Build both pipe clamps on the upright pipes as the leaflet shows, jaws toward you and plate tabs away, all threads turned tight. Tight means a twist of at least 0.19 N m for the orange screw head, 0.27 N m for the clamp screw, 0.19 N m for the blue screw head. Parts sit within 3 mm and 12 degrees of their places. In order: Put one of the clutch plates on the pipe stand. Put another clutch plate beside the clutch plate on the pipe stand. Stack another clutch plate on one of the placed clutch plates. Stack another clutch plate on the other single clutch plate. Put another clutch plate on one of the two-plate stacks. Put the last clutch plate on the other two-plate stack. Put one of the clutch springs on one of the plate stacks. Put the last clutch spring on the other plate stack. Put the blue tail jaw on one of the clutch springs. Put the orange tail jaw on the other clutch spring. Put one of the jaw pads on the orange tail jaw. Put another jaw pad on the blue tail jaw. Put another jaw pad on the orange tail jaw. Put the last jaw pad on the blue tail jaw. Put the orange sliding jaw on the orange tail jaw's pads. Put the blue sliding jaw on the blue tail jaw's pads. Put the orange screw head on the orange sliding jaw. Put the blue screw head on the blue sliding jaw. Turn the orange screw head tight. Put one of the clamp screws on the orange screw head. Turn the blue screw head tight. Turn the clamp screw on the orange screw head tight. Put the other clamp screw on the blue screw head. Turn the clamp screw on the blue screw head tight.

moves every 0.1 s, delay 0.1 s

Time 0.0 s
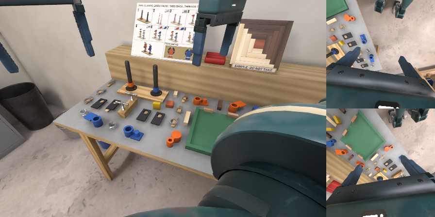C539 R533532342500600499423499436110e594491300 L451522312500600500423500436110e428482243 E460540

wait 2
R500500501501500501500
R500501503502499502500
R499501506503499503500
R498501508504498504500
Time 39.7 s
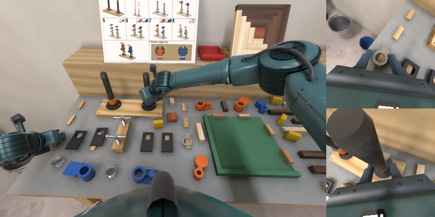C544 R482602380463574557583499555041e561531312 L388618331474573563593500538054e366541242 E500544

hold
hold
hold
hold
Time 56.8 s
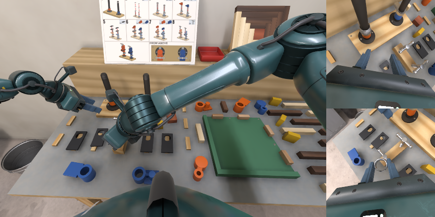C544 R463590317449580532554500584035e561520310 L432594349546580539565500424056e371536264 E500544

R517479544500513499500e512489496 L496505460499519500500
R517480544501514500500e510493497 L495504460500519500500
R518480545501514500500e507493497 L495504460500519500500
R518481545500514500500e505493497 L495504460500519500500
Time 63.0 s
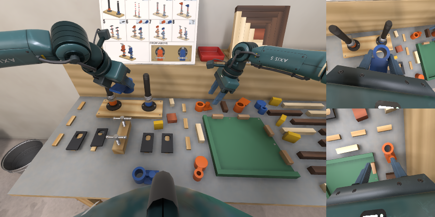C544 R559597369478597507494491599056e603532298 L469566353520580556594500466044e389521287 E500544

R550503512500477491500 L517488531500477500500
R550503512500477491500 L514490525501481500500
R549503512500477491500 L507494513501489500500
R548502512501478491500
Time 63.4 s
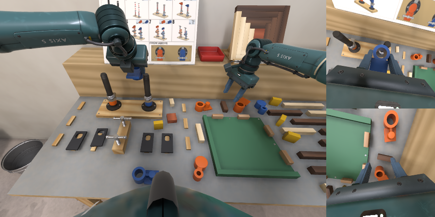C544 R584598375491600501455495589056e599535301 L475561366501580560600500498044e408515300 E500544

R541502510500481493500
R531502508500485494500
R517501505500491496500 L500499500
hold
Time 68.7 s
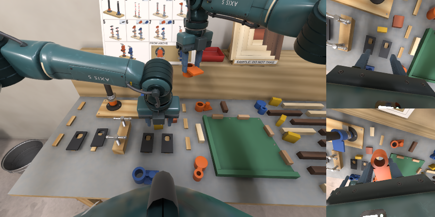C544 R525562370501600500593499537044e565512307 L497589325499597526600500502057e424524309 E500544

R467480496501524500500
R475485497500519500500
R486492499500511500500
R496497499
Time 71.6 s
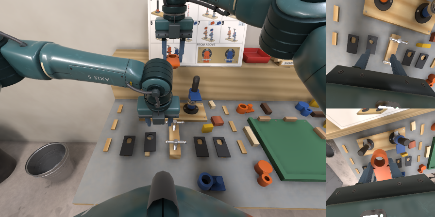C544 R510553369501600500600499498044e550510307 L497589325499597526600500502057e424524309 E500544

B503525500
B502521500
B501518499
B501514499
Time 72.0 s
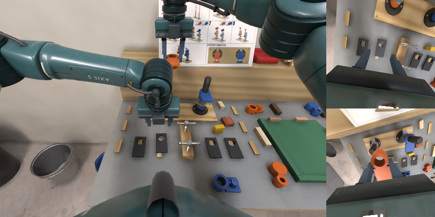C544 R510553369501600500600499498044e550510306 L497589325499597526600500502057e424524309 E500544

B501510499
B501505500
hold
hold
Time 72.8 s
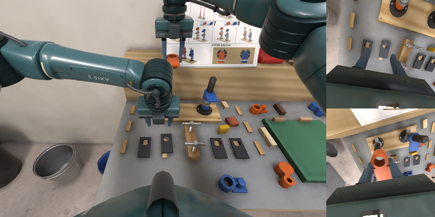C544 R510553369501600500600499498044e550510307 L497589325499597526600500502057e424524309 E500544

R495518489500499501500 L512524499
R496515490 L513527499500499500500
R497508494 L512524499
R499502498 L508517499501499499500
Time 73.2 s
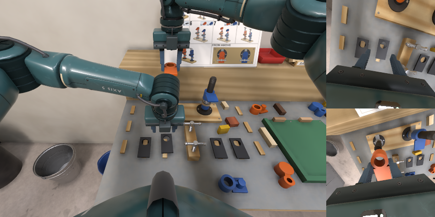C544 R507561364500600500600500499044e556510307 L502600325499597525600501504057e431531311 E500544

L504509499
L501502500500500500500
hold
hold
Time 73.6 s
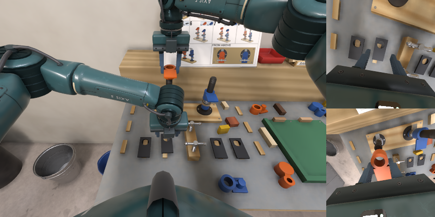C544 R507561364500600500600500499044e556510307 L504604325499597526600500505057e432533311 E500544

hold
hold
R500499505 L500503502
R500501511500501500500 L500508505
R500502512 L500512507
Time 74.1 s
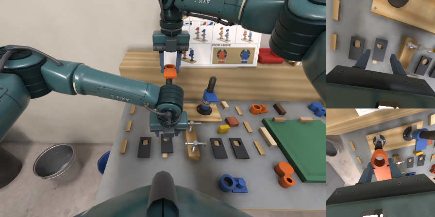C544 R507561366500600500600500499044e555511308 L503604326499597526600500505057e432533312 E500544

R500502510 L499513508
R500504505 L499512507
R500508501 L500511505
R500509500 L500510504
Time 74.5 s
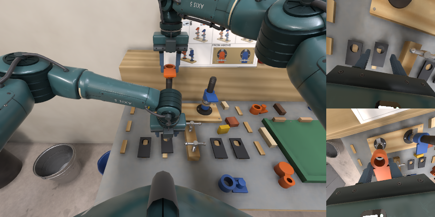C544 R507564369500600500600500498044e550514308 L503610329499597526600500505057e432536312 E500544

R500510500 L500509502
R500516499 L500508501
R500523499 L500508501
R500529500 L500508501
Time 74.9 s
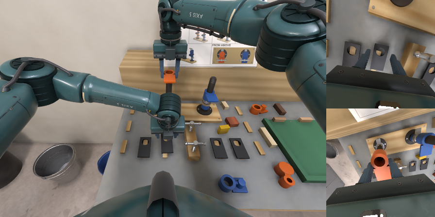C544 R507572369500600500600500498044e552518309 L503614330499597526600500505057e433539312 E500544

R500532500 L500509500
R500533499 L500509500
R500531499 L500508499
R500524500 L500507499
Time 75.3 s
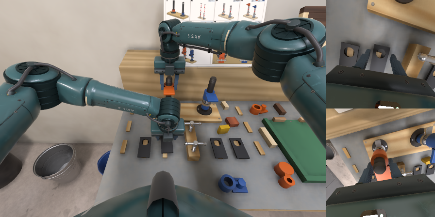C544 R507585369500600500600500498044e554523311 L503618330499597526600500505057e433541312 E500544

R500516500 L500507500
R500506499 L500504500
R500500499
hold
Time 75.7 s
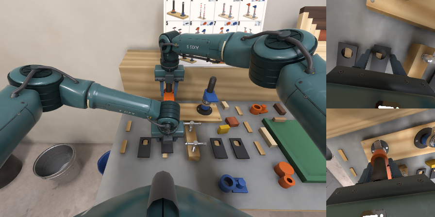C544 R507592369500600500600500498044e554527311 L503620330499597526600500504057e434543312 E500544

R500499500500500500516 L500500500500500499480
hold
hold
hold
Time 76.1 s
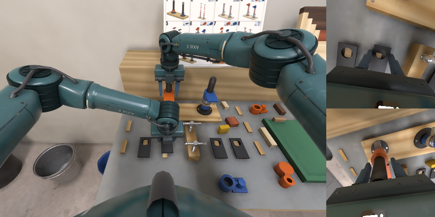C544 R507592370500600500600500498060e554527312 L503620330499597526600499504045e433543312 E500544

hold
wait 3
R500488499
R502475497500500500497
R509471485
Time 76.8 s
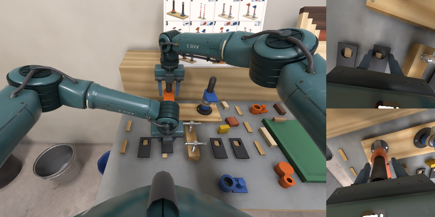C544 R507590369500600500600500498060e554526311 L503620330499597526600499504045e433543312 E500544

R518476473 L500497500
R529484471e544473489 L500486500e501488501
R537491475500500500500e546480487 L500472501
R543494482 L501461504
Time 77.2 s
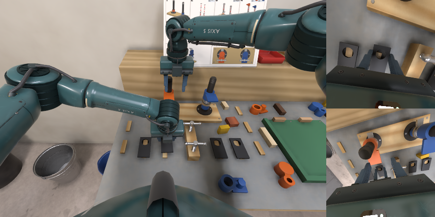C544 R515580360500600501600500498057e568515308 L503618330499597526600499505045e433541312 E500544

R547494490 L501454509500500501500
R549494497 L501452516
R549494501 L502455522
R548494506 L502458527500501500500
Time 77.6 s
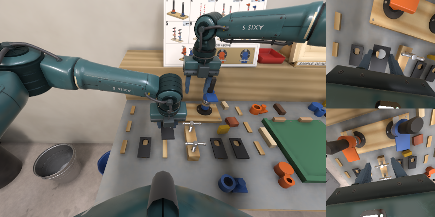C544 R537577355500600501600500498057e591512300 L504596335499597526600500504045e432528311 E500544

R547495511 L502459530500502500500
R541495521 L503461533
R534496529 L503462535500501500500
R524498529 L503464536500502500500
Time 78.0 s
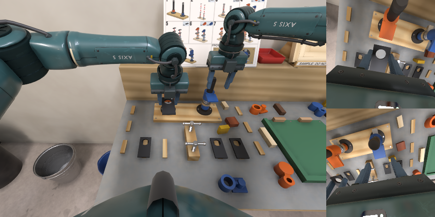C544 R555574360500600500600500498057e596513298 L504580347499597526600500503045e434523311 E500544

R514499523 L503469536
R507499515 L503483532501501500500
R507499515 L503498528501501500500
L502504518
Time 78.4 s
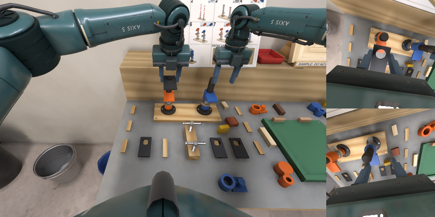C543 R561574367499600497600501502058e593516302 L506567364500597526600500500045e444520311 E500544

hold
hold
hold
hold
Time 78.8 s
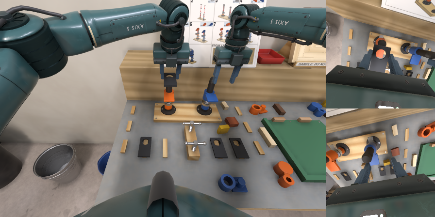C543 R561574367499600496600501504058e592516302 L506568366500596526600500500045e444521311 E500544

hold
L501503504
L502504505
L502504505
hold
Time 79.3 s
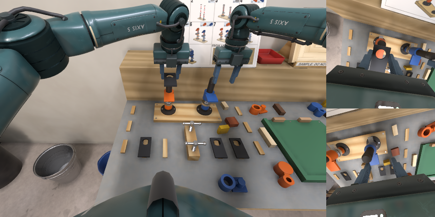C543 R561574367499600496600501504058e592516302 L506568367500596526600500500045e445521311 E500544

hold
hold
R505498506
R503497496e512489490
R504496485
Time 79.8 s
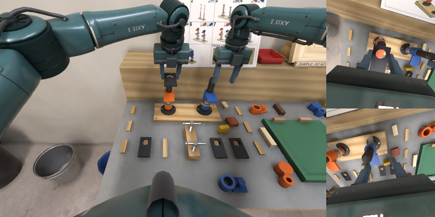C544 R561574367499600497600501503058e593516301 L506568367500596526600500500045e445521311 E500544

R501497474
R498506472502502500500
R496518472503501500500
R494527468503500500500
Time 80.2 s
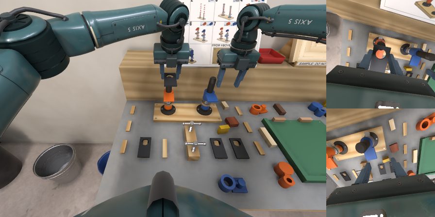C544 R561575356500600501600500498057e604513292 L506569367500597526600500500045e445521311 E500544

R493530463503500500500
R492532461504500500500 L500500500
R492533460504499500500e515506487
R492533460503499500500e512506490
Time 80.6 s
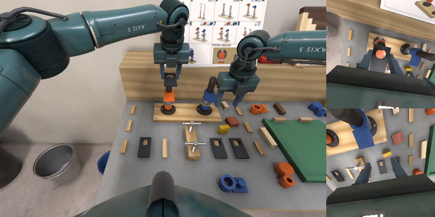C544 R558589339500600507600500498057e612516286 L506569367500597526600500500045e445521311 E500544

R492531462503500500500
R493527468503500500500e512516494
R496520476e509517496
R498510487501500500500
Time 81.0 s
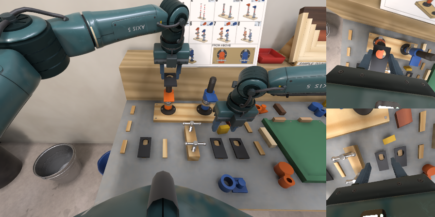C544 R555601324501599512600500499057e616522283 L506569367500597526600500500045e445521311 E500544

hold
R499500500
hold
R500501501 L500500501
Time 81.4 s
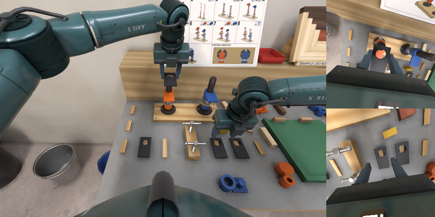C544 R554603322501599513600499499057e617522283 L506569367500597526600500500045e445521311 E500544

R501505502 L500501506
R501510502 L500503511
R501514503499499501500 L500503512
R501516504 L500503511
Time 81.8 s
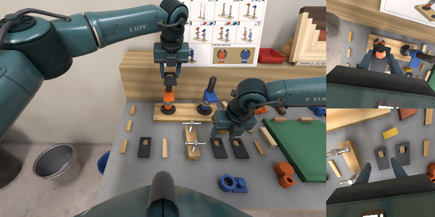C544 R555606323500599512600500499057e616524284 L506569370500597526600500500045e447522311 E500544

R501515503 L500505507
R501513502 L500508502
R500510502 L500509500
R500509501 L500511500
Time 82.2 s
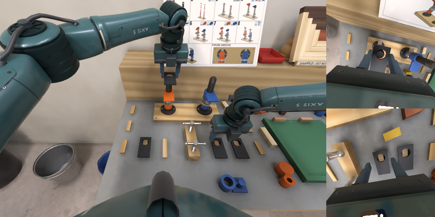C544 R555612324500599512600500500057e615526285 L506571372500597526600500500045e448523311 E500544

R500510500 L500515500
R500510501 L500524501
R500510501e501509501 L501526501
R500510500e502513500 L501528502
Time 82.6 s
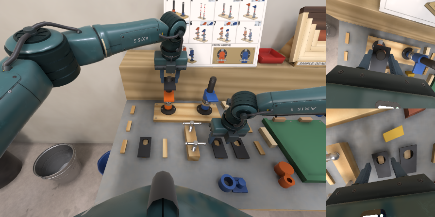C544 R555616324500599512600500500057e615528287 L506578372500597526600500500045e448526312 E500544

R500509500 L501523502
R500508501 L501516501
R500505501 L501508501
hold
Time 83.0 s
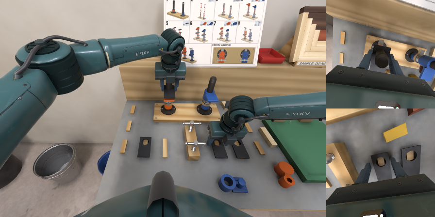C544 R555620325500599512600500500057e615532287 L506588372500597526600500500045e448531312 E500544

hold
R500500500500500500480 L501499502501501499517
hold
L500500501500500500500
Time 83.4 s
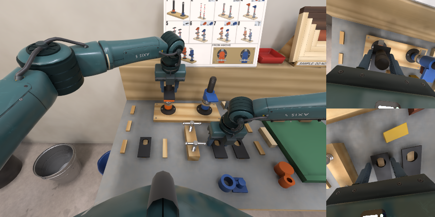C544 R555620325500599512600500500051e615532287 L506588372500597526600500500049e447532312 E500544

hold
hold
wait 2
L500499499
L499498498
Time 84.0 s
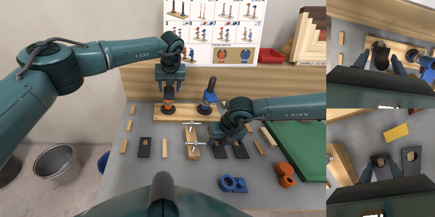C544 R555620324500599512600500500045e615532287 L506588372500597526600500500062e447532312 E500544

L499498498
L499498499
hold
L500500500
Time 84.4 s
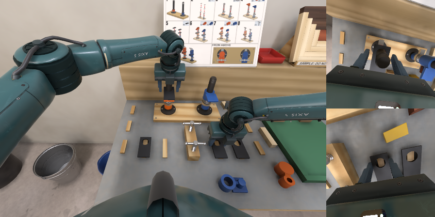C544 R555620324500599512600500500045e615532287 L506588372500597526600500500062e446531312 E500544

hold
R500497500 L500498499
R500485500 L500486495
R500471502 L497477488500500500496
R500460508 L491484474502500500500
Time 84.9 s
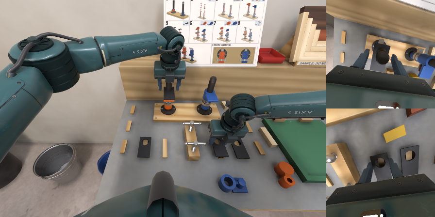C544 R555616325500599512600500500045e615531286 L506584370500597526600500500062e446530312 E500544

R499455516 L484499463503500500500
R499457524e494480502 L481511459503500500500
R498459529 L480519458504500500500
R498460531 L480523458504500500500
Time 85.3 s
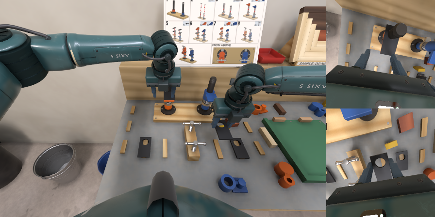C544 R555597333500599512600500500045e615524285 L499584354500595531600500499058e432526311 E500544

R497460532 L480523459503500500500e472502493
R498461532 L480522459503500500500e476502493
R498462533 L480522459503500501500
R497464536 L480522458503500501500
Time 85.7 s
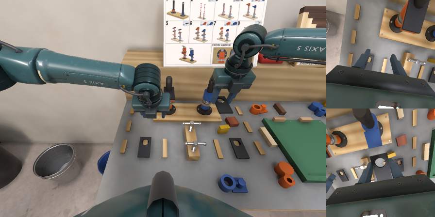C544 R554579347499599512600501500045e609517289 L490594336501593537600500499058e419527308 E500544

R497470536 L481520461503500500500
R497482532 L484516468503500500500
R498493526 L489512476502500500500
R500499515 L495507488
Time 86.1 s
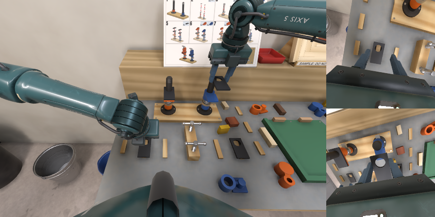C544 R552568363499599512600501500045e598514297 L482602319501591542600499499058e411532305 E500544

hold
R500500500 L500500500
hold
R500500502 L500501501
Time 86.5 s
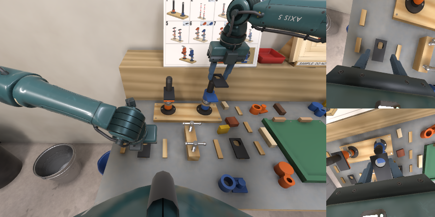C544 R552568364500599512600501500045e598514297 L482603319501591542600500499058e411532305 E500544

R500501508500501500500 L500504505
R499503514 L499508509e502502500
R499504516500501499500 L499512512e503502501
R500504513500501499500 L500514513e502507501
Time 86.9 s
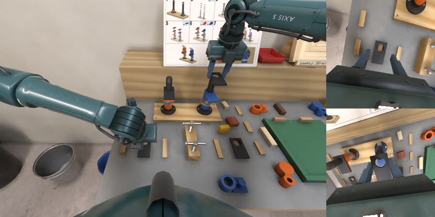C544 R552569368500599512600500499045e595515299 L482605321500591542600500499058e411532305 E500544

R500506507 L500514511e502508501
R500509502 L499513508
R500509500 L500510505
R500511500 L500510503500499500500
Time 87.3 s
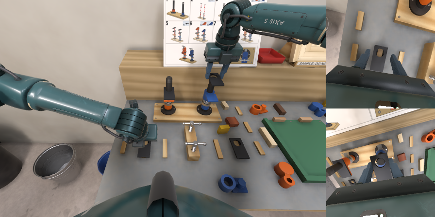C544 R552572371501599512600500498045e592517301 L482612326500591542600500499058e412536306 E500544

R501516500 L500510502
R500522500 L500510501
R500527500 L500510500
R500528500e500508502 L500510500
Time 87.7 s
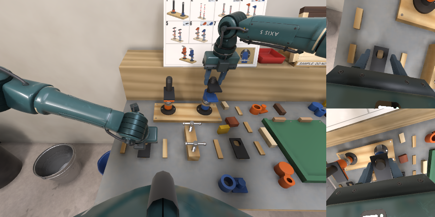C544 R552580371501599512600500498045e593520302 L482616326500591542600500500058e412538306 E500544

R500523500 L500510500
R499514500 L500508500
R499507500 L500504500
hold
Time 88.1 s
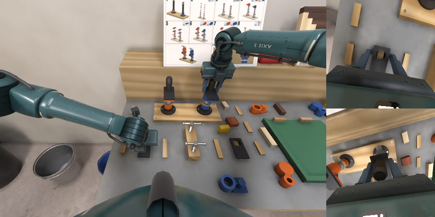C544 R552589371501599512600499498045e593523303 L482620326500591542600500500058e413541306 E500544

hold
R500499499500500500517 L500500500500500500479
hold
R500500500
hold
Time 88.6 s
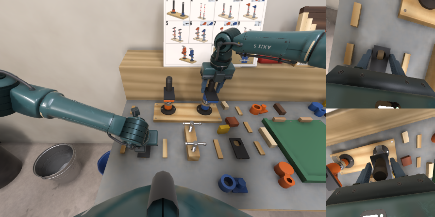C544 R552589371501599512600499498057e593523302 L482620326500591542600500500047e413541306 E500544

hold
hold
hold
L500500500500500500490
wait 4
R500486498 L500487500
R502475493500500500496 L500473501
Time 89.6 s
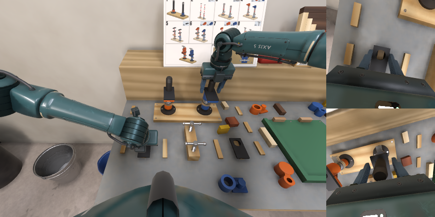C544 R552588371501599512600499498062e593523302 L482619326500591542600500500045e413541306 E500544

R508482479502500500500 L502461504e499473499
R514497466503500500500 L505456508
R518509461503500500500 L510455515
R519518460503500500500 L512458521
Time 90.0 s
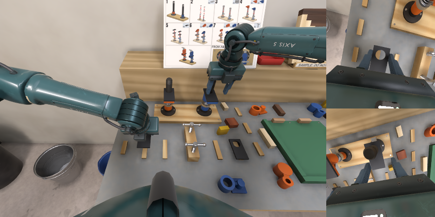C544 R556584360501599515600499498058e601519296 L483603329500591542600500500045e412533306 E500544

R518521460503499500500 L516461526
R518522459502499500500 L517464529
R518521459503500500500 L518466531
R519521459503500500500 L519467532501500500500
